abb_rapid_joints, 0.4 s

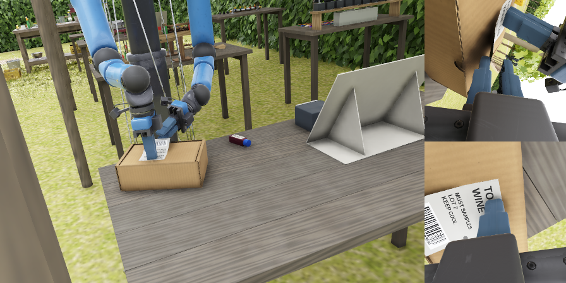R joints -10 27 68 1 -92 -57, 599 -120 96, 5 2 -100, 92 -39 4, 0. L joints -21 -4 85 71 -31 22, 505 -68 113, 58 -75 -30, 32 -13 94, 14. Torso joints 768. Base. Camera 1612 -206 536, -89 24 -39, 30 95 -11
T_ROB_R: MoveAbsJ [-10.2,27.0,68.4,0.5,-92.5,-56.9], vmax, fine, tool0;
T_ROB_R: g_MoveTo 0.0;
T_ROB_L: MoveAbsJ [-21.3,-4.4,85.4,70.7,-31.3,21.7], vmax, fine, tool0;
T_ROB_L: g_MoveTo 14.2;
Set_torso [768.0];
Set_base [0.0,0.0,0.0];

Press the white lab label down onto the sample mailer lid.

T_ROB_R: MoveAbsJ [-10.3,26.5,69.9,0.7,-93.5,-56.8], vmax, fine, tool0;
T_ROB_L: MoveAbsJ [-18.4,-10.5,89.3,72.3,-33.9,19.0], vmax, fine, tool0;
Set_base [0.1,0.1,0.0];
